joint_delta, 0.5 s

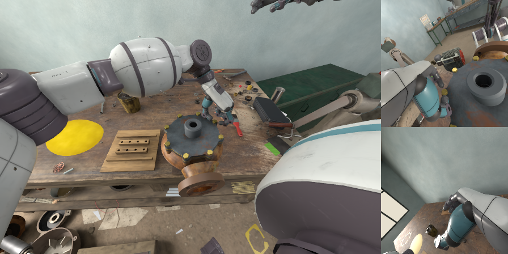R joints 33 137 -50 88 -134 -66 -34, 547 -679 507, 31 87 -38, 94 -34 -2, 84, tips 21 6 153, 30 110 155, 6 110 155. L joints 118 -10 -91 83 127 -76 -72, 429 -362 177, -3 2 -100, 95 32 -2, 14, tips 24 -34 133, 26 -83 135, 9 -54 89. Torso joints 426. Base. Head -38 48. Camera 203 -49 557, 52 -42 -74, -62 -78 0

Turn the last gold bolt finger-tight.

R499500500500500500500499t500500500i500500500m500501500 L516565484600433676733500t500501500i500500500m500499503 B500500500
